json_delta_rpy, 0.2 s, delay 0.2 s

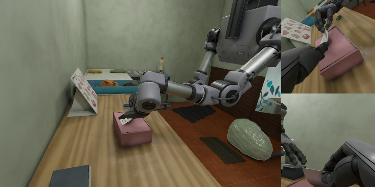R 601 -23 921, 39 76 -52, 70 12 70, 0, tips 15 40 124, 21 51 125, 5 51 126, -12 43 55, -28 40 51. L 609 197 907, 0 0 -100, -24 97 0, 27, tips 55 -104 75, 30 -139 102, 5 -153 102, -20 -145 98, -44 -123 85. Base. Camera 704 740 1256, -17 -94 -31, -99 16 6

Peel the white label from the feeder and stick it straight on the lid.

{"right": {"position": {"x": -5.2, "y": -0.2, "z": -13.9}, "rotation": {"roll": 0.4, "pitch": -1.7, "yaw": -0.1}}, "left": {"position": {"x": 6.5, "y": -34.8, "z": -13.7}}}
